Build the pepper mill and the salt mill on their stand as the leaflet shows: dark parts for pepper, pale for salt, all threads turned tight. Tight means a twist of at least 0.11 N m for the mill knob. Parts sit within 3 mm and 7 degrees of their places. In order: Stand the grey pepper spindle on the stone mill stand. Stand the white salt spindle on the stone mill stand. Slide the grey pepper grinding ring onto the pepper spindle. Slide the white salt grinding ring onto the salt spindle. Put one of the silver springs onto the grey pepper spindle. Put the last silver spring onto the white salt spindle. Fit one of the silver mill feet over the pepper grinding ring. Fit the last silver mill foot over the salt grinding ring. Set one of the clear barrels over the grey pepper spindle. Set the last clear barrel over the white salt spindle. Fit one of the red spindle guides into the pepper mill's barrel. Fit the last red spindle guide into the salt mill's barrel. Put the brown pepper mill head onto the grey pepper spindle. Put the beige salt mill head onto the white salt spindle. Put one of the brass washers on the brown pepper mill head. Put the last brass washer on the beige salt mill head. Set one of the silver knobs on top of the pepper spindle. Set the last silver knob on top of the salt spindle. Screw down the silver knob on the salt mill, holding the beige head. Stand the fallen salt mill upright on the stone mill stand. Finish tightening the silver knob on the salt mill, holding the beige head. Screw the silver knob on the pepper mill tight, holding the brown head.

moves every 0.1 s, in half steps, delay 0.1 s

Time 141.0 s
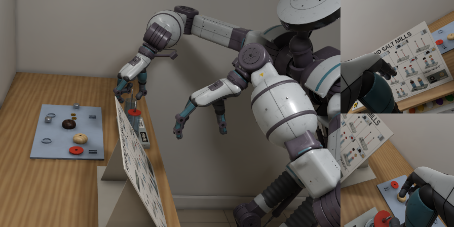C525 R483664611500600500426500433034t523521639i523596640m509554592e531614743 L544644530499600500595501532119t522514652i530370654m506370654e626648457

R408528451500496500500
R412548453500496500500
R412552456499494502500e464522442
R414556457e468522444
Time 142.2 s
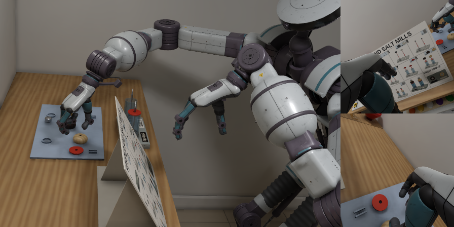C525 R441691589501600500431501428034t523521638i523596640m509554592e513624709 L543644530499600500595501532119t522514652i530370654m506370654e626648457

hold
hold
hold
hold
R505514487
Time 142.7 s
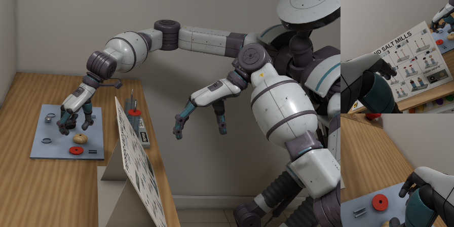C525 R441691589500600500431500428034t523521638i523596640m509554592e513625709 L544644530499600500595501532119t522514652i530370654m506370654e626648457

R508528471
R513546457
R510550458
R509552469e494520472
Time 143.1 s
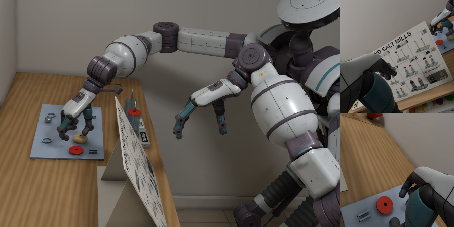C525 R443696584500600500431500428034t523521638i523596640m509554592e512627705 L544644530499600500595501532119t522514652i530370654m506370654e626648457

R505544482e498514486
R502526492
hold
hold
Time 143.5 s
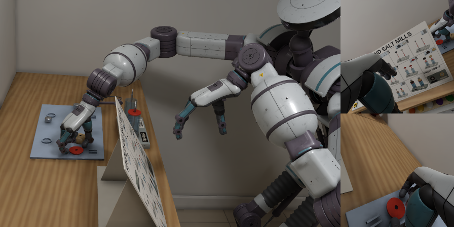C525 R444705579501600500431500428034t523521638i523596640m509554592e511631701 L544644530499600500595501532119t522514652i530370654m506370654e626648457

hold
hold
Rt501503495i501496495
Rt501507495i502493495
Rt501510496i502491496
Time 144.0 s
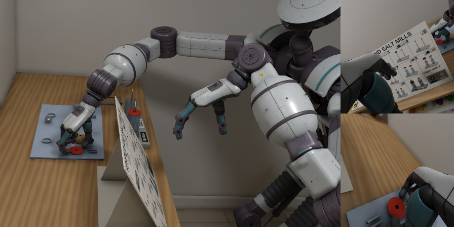C525 R444705579500600500431500428032t523522637i524595639m509554592e511631701 L544644530499600500595501532119t522514652i530370654m506370654e626648457

Rt500502501i500501500
Rt500500499i500499499m500500498
Rt500501498i500497498m500499496
R500492500
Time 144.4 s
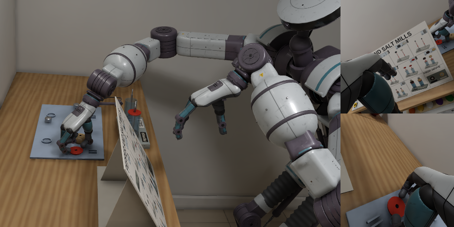C525 R444705579500600500431500428025t524527634i525590635m509554591e511631701 L544644530499600500595501532119t522514652i530370654m506370654e626648457

R500478500t501504499i501495499m500500496
R503452504t500504499m500500496
R507424513m500500496
R513404527m500500496e507452535
